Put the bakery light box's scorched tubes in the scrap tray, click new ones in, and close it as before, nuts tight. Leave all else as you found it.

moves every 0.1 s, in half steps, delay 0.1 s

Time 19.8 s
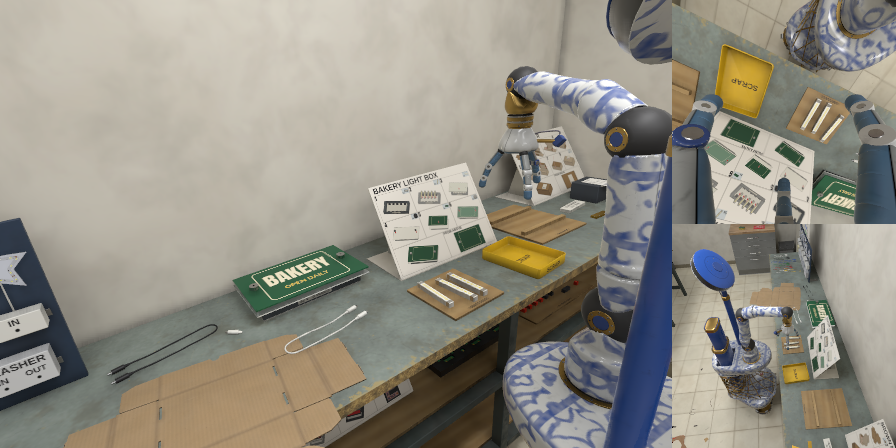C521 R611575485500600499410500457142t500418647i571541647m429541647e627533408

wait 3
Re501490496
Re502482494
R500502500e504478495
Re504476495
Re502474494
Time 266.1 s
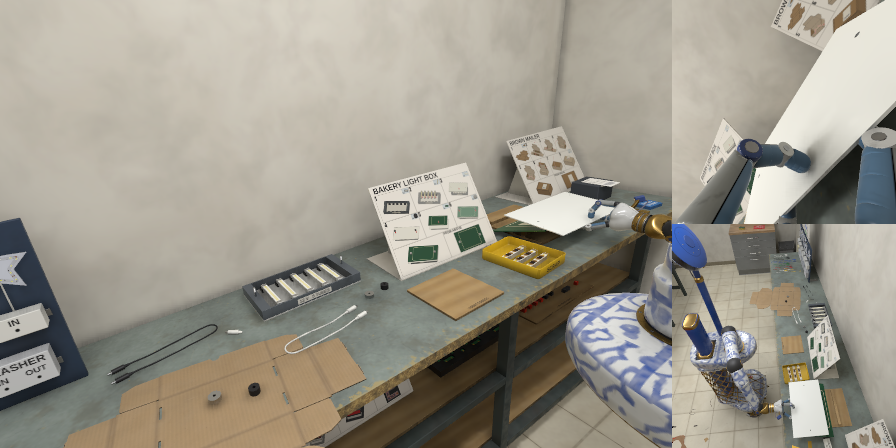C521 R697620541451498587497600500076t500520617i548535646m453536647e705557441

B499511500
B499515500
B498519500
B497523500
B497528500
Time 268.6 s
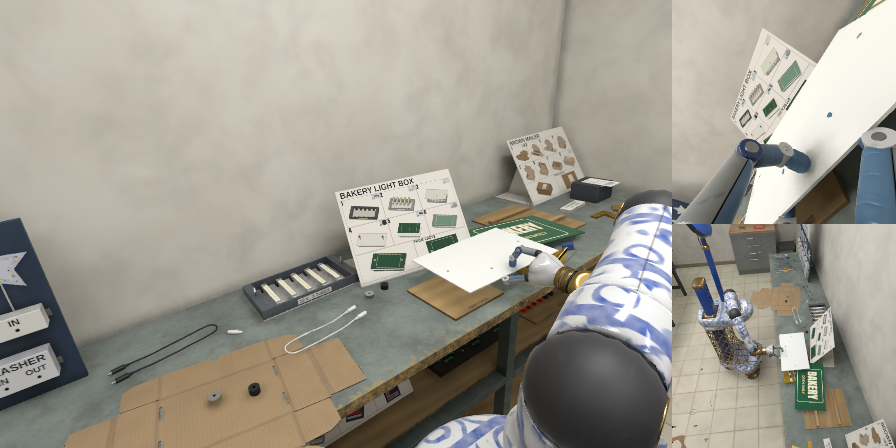C521 R601620472450498587496600500075t500520617i548535646m453535647e610558372

B495554500
B495552500
B495549500
B495547500
B496544500
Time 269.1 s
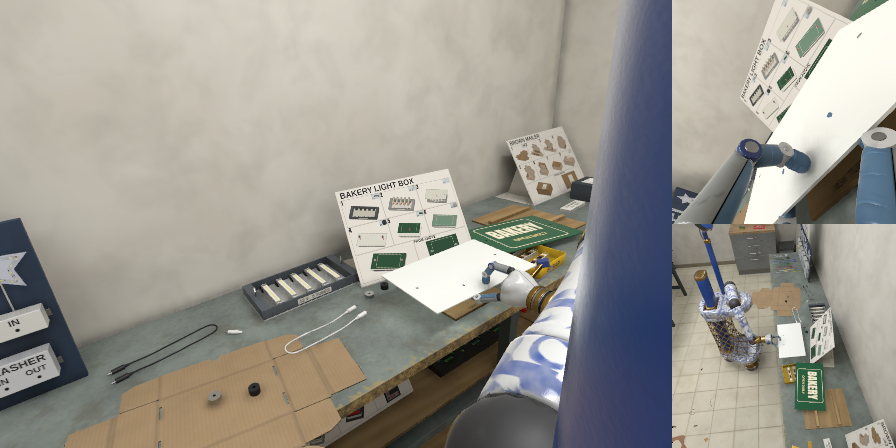C521 R577620455450498587496600500075t500520617i548535646m453535647e586558355

B496540501
B496537501
B497533500
B497529500
B497525500
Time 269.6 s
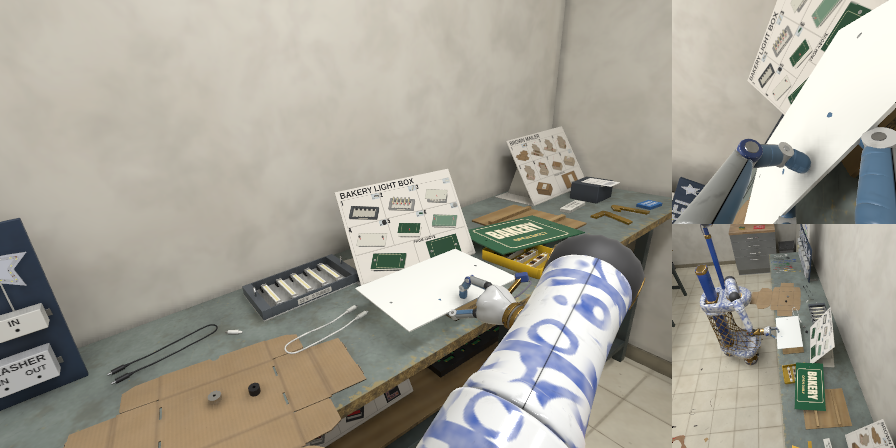C521 R561621443450498587496600500075t500520617i548535646m453535647e568558342

B498521500
B499517500
B499513500
B499508500
hold
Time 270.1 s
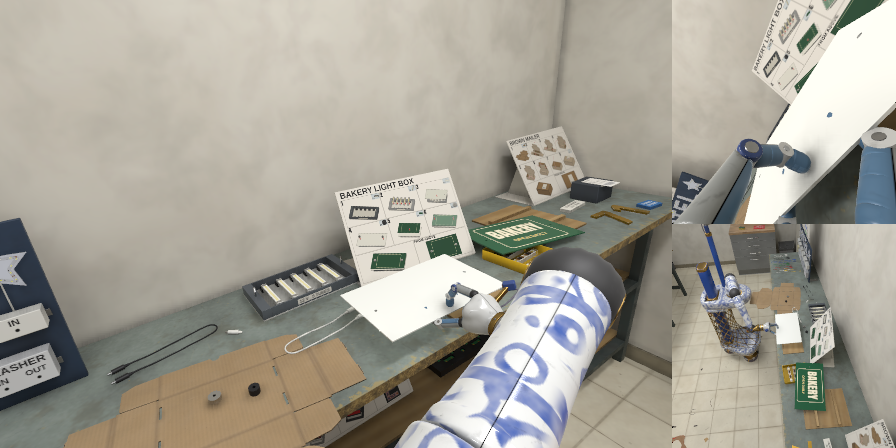C521 R551621436450498587496600500075t500520617i548535646m453535647e560558336

hold
hold
hold
hold
hold
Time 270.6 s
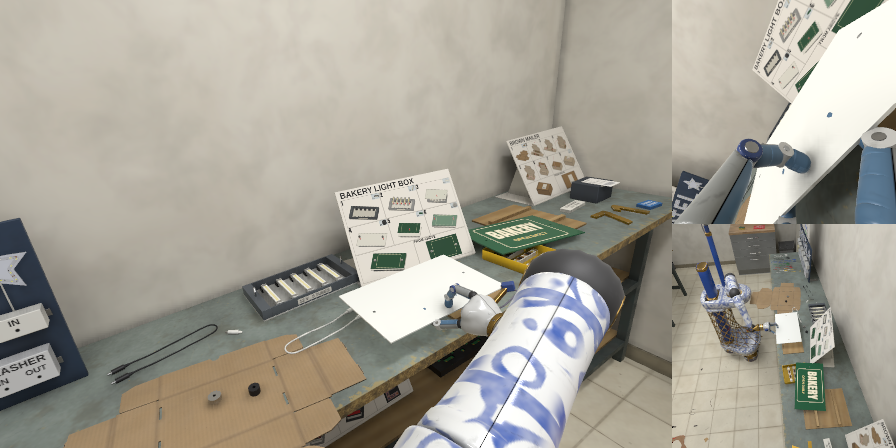C521 R550621435450498587496600500075t500520617i548535646m453535647e559558335

hold
R472484506498500499500
R442470512496500498500
R417460515497500496500
R408454517497498496500
R400454518496498498500
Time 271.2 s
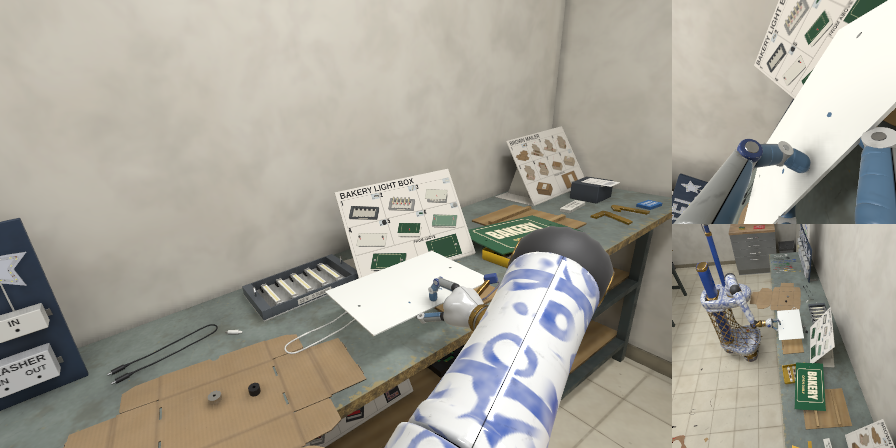C521 R540616438450501587498600498075t500519617i548534646m453534647e555549337

R397458520496498498500
R397466529496498498500
R398478539496498498500
R400490549496498498500
R404500558496500498500
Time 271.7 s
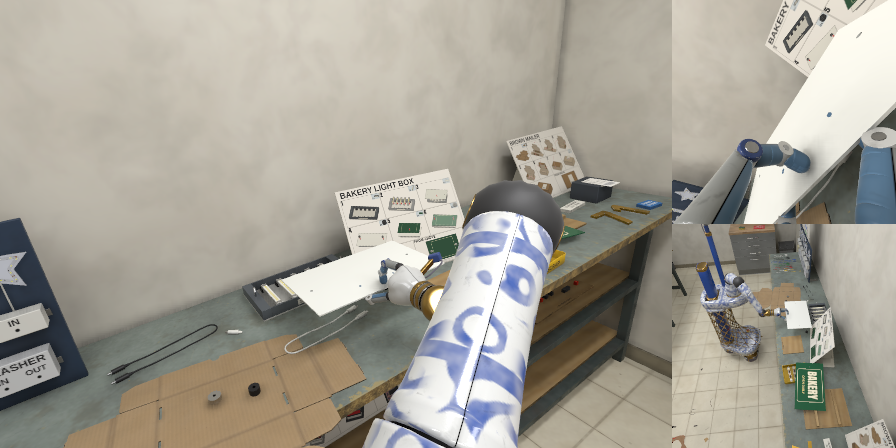C521 R512606445449506586501600494075t500519617i548534646m453534647e543538341

R409508565497500496500
R415514571497500496500
R419520573495500497500
R416526578494498499500i500492501m498491500
R412530583494494499500i500488501m496485499
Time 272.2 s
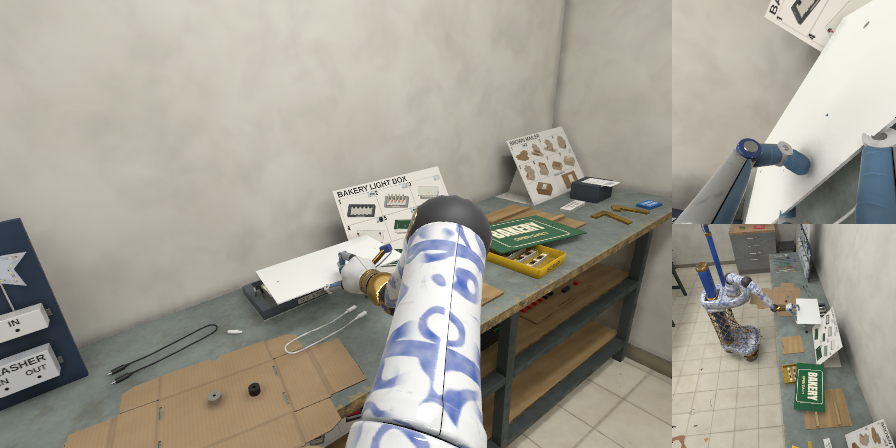C521 R489609463452510587505599491071t500518615i547532646m455534646e528545351

R417534581491490500500i500484502m493477498
R431532572488490501500i496475503m499474501
R444530559487490502500i494470502m504471501
R465520532i491471501m508469502
R486512509
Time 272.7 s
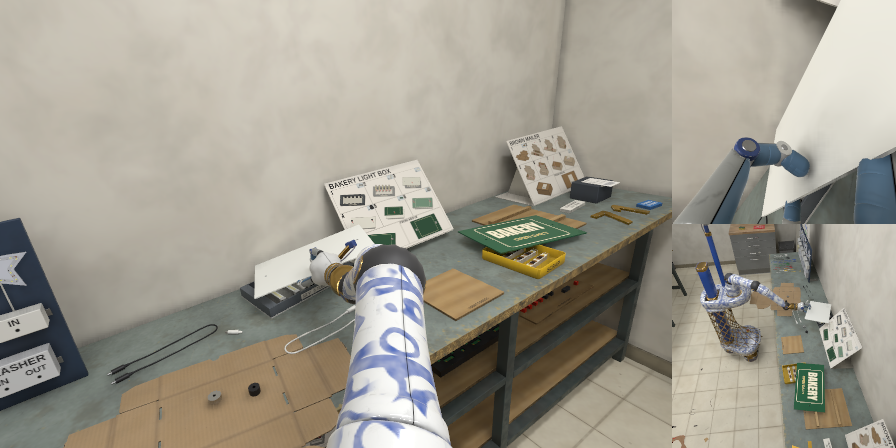C521 R470615482453513587507599489072t500516612i550525647m457542644e511564359

hold
hold
hold
R492510503
R495504497
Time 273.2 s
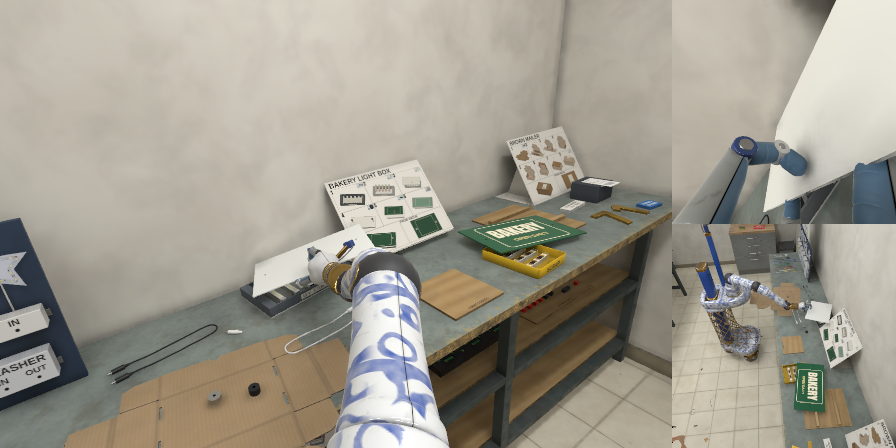C521 R469615483452515587507599487069t500514612i551521648m458541645e511565359

R497500492
R501498489
R505498487
R507496486
R507492486
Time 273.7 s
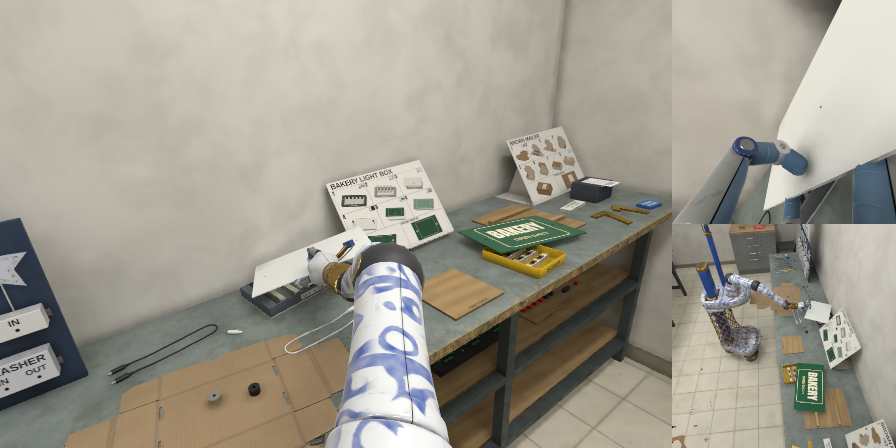C521 R470614481452515586507599487071t500515613i551524649m458541645e513561359

R507492486
R507492486
R509492487
R515490481
R517490473
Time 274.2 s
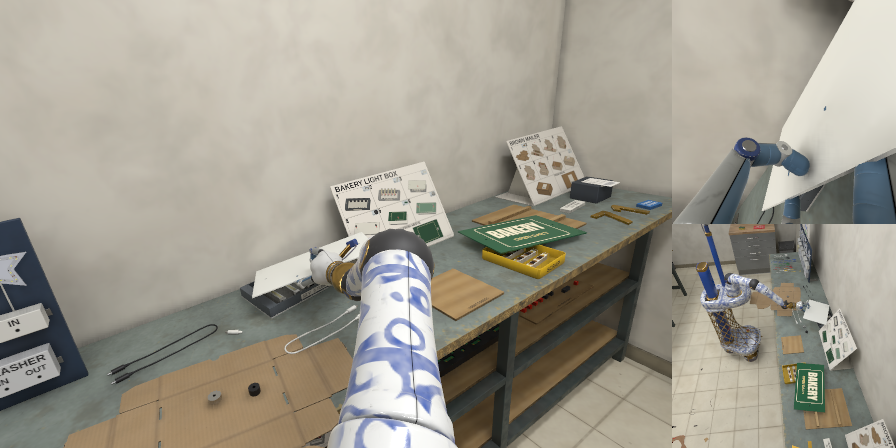C521 R471613477450516585507599485074t500518614i551529649m458541645e516556358

R521492468
R520494465
R523494465
R521494464
R523494465
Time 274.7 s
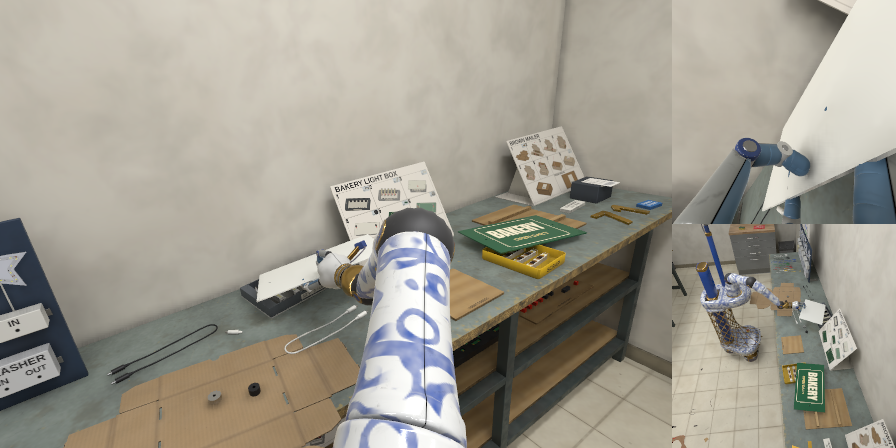C521 R476611469449516585507599485075t500518614i551530649m458542645e522547354

R523494465
R523494465
R522494466
R516496479
hold
